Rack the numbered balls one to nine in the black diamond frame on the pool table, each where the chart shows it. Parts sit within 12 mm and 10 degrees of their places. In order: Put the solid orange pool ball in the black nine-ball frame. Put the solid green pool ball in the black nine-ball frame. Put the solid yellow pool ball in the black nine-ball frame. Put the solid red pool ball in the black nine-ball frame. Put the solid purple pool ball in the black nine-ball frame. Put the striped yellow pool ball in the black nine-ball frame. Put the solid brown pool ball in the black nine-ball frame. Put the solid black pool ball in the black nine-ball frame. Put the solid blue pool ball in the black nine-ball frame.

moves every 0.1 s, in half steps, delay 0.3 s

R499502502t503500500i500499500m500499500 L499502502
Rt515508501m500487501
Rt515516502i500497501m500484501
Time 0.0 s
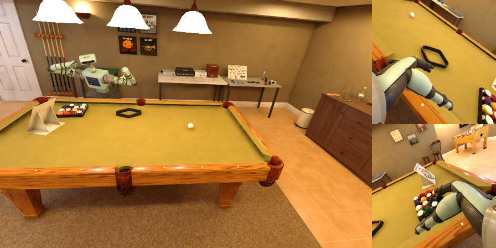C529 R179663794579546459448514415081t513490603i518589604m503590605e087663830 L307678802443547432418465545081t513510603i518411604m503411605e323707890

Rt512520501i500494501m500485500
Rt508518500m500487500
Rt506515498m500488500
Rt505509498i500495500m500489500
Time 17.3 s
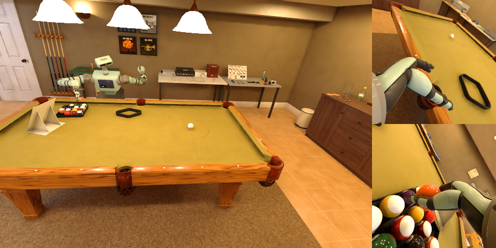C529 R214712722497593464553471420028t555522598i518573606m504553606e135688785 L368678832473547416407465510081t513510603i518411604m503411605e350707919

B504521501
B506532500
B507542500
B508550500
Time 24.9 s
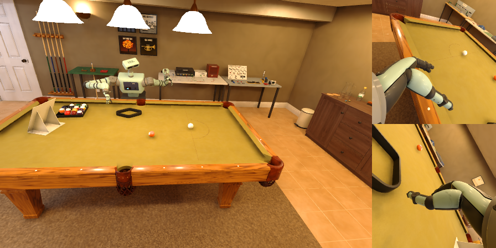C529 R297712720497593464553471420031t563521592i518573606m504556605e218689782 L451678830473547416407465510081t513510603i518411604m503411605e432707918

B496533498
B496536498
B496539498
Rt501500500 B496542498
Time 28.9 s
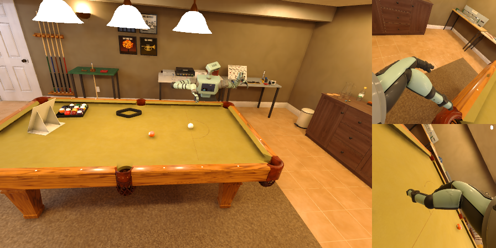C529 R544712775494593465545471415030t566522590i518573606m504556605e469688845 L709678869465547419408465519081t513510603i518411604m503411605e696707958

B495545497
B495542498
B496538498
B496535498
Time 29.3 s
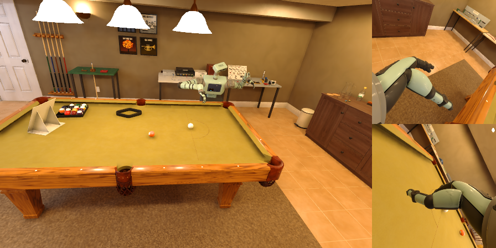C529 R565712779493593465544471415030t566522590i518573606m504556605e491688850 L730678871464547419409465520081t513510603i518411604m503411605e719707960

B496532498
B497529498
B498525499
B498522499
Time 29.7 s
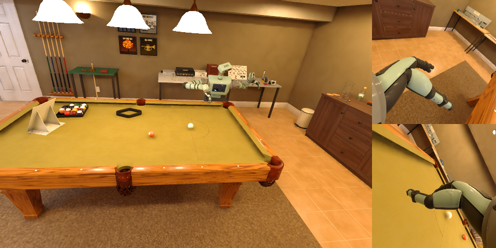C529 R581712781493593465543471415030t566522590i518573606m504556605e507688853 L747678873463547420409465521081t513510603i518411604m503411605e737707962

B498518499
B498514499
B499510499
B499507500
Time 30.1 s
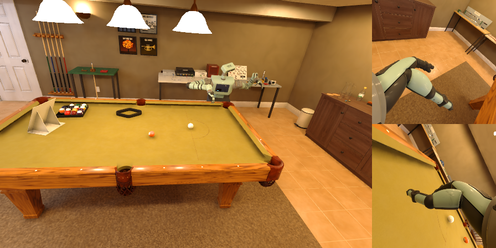C529 R590712783493593465543471414030t566522590i518573606m504556605e519688855 L756678873463547420409465521081t513510603i518411604m503411605e748707963

hold
B499504496
B498512487
B497523476
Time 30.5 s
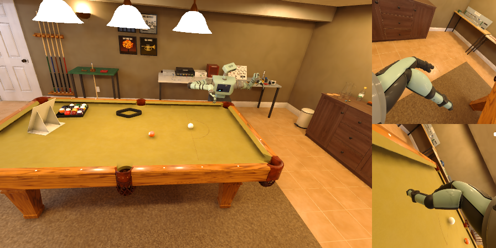C529 R595712783493593465543471414030t566522590i518573606m504556605e523688856 L761678874463547420409465521081t513510603i518411604m503411605e753707963

B495532466
B494541457
B493549449
B493556443
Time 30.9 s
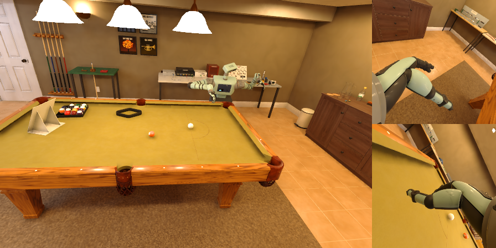C529 R593713787491593465538471412030t566522590i518573606m504556605e526688861 L763677869459547422410465526081t513510603i518411604m503411605e760707960

B493561438
B492564434
B492565432
B492565432
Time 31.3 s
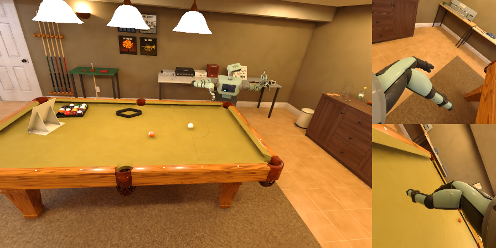C529 R593712800486593467524471407030t566522590i518573606m504556605e537688882 L775678853447547430415465540081t513510603i518411604m503411605e784707944

B492563435
B493560439
B493555444
B494548451
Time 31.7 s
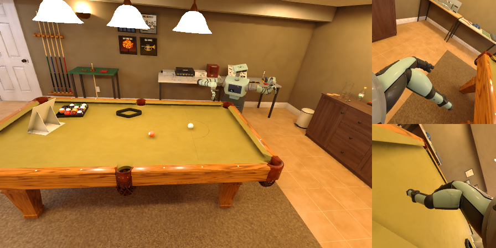C529 R596712815479593471504471404030t566522590i518573606m504556605e558689907 L785678829433547442426465557081t513510603i518411604m503411605e811707917

B495540459
B495530468
B496520478
B498511489
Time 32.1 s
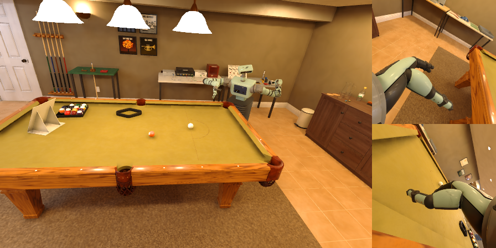C529 R600712825475593475490471405030t566522590i518573606m504556605e579689925 L789678811425547453435464567081t513510603i518411604m503411605e830707890

B500504497
B502505498
B504510496
B505515494
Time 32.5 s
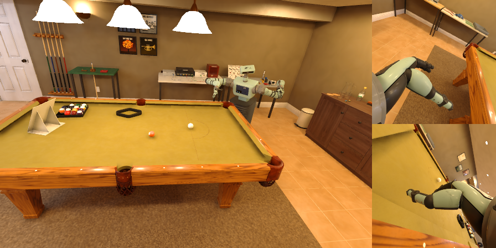C529 R602712830473593476483471406030t566522590i518573606m504556605e588688931 L789678802422547458440465572081t513510603i518411604m503411605e837707878

B506520493
B507525491
B509530489
B510535487
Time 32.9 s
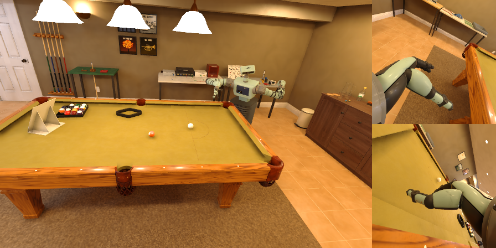C529 R603713828473593477481471406030t566522590i518573606m504556605e591689929 L790678797422547459441465573081t513510603i518411604m503411605e838707873

B512539485
B513543483
B515547482
B516551481
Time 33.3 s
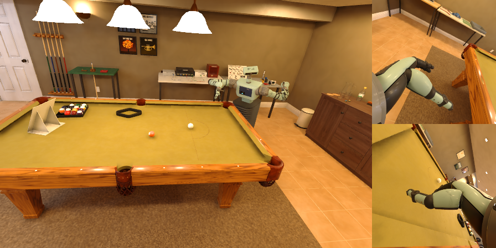C529 R608712822472593477478471407030t566522590i518573606m504556605e600688923 L794678786421547462443465575081t513510603i518411604m503411605e845707859

B517554479
B517557478
B518560477
B519563476
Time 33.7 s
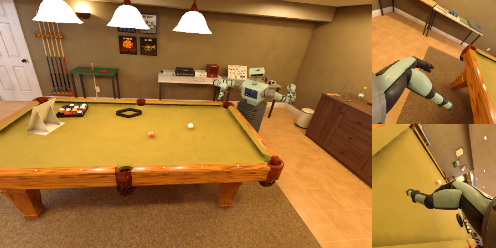C529 R618711811470593479474471408030t566522590i518573606m504556605e613689913 L801678765418546466448464578081t513510603i518411604m503411605e854706834

B520565476
B520566475
B521567474
B522569474
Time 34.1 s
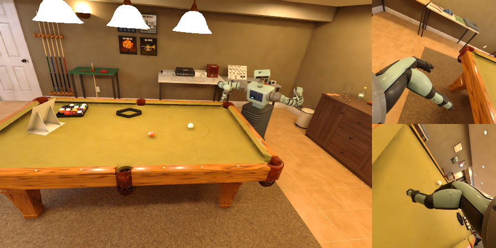C529 R626712795469593481466471411030t566522590i518573606m504556605e628689899 L805678734416547473454465582081t513510603i518411604m503411605e864705803

B522570474
B521569473
B521569473
B522569474
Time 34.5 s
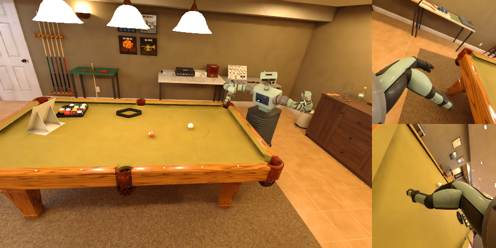C529 R634712778468593484459471414030t566522590i518573606m504556605e645689881 L807678703414547480461465585081t513510603i518411604m503411605e872705766

B522568474
B521566475
B520565475
B520563477
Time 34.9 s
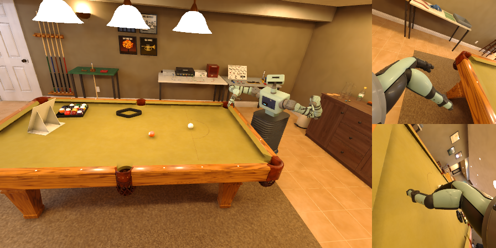C529 R641712760466593487452471417030t566522590i518573606m504556605e661689862 L808678671413547487468465588081t513510603i518411604m503411605e878705729

B519560478
B518557478
B517555479
B516552480
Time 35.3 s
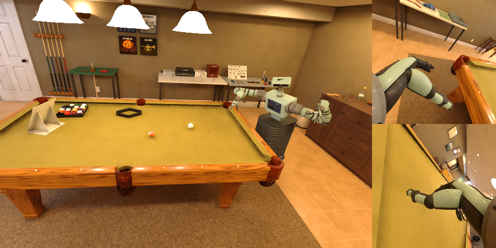C529 R647711746466593489447470421030t566522590i518573606m504556605e673689842 L807677646412547493474465590081t513510603i518411604m503411605e880705692

B515548481
B513545483
B512540485
B511535486
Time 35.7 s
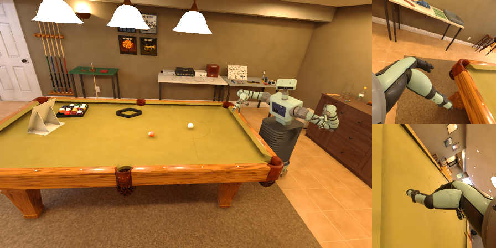C529 R649712730465593491441471424030t566522590i518573606m504556605e682690823 L803678620412547499480465591081t513510603i518411604m503411605e879705661

B509531488
B507526490
B506521492
B505516494
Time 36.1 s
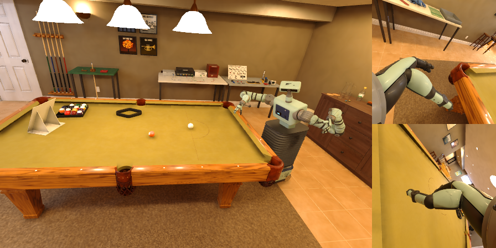C529 R652712718465593493437471428030t566522590i518573606m504556605e689690810 L799678599412547503485465592081t513510603i518411604m503411605e877705639

B503511496
B502506498
hold
hold
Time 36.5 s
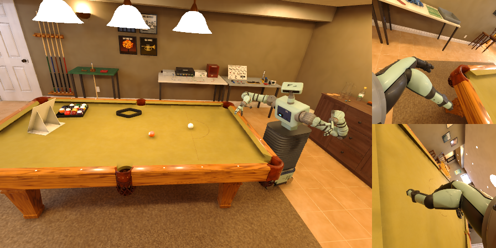C529 R652712712465593494436471429030t566522590i518573606m504556605e692690803 L797678590412547505487465593081t513510603i518411604m503411605e876705627

hold
hold
hold
B500501500
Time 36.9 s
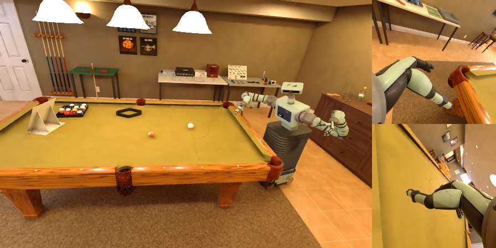C529 R652712712465593494436471429030t566522590i518573606m504556605e692690802 L797678589412547505487465593081t513510603i518411604m503411605e876705625

B500503498
B500507496
L497504498 B501512493
B501516491
